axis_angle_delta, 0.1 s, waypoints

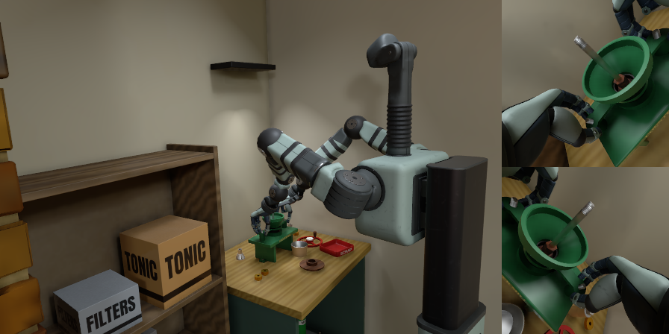R 607 -79 124, 0 0 -100, 96 29 0, 22, tips 12 21 104, 19 56 105, 5 55 105, -8 34 50. L 571 80 125, 0 2 -100, -99 -16 -1, 21, tips 12 -18 104, 20 -52 105, 6 -52 105, -8 -34 51. Base. Camera -462 957 639, 76 -62 -18, -64 -77 -5

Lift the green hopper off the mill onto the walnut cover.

right position: 0.0 0.0 0.9; rotation: 0.13 -0.14 -0.98 0.3; gripper: 0.8; thumb: 0.2 1.2 -0.3; index: -0.1 -0.7 -0.2; middle: 0.0 -0.6 -0.2; ring: 0.0 0.1 -0.1
left position: 0.0 0.0 0.8; gripper: 0.7; thumb: 0.1 -1.3 -0.3; index: -0.1 0.6 -0.2; middle: 0.0 0.5 -0.2; ring: 0.0 0.0 -0.2
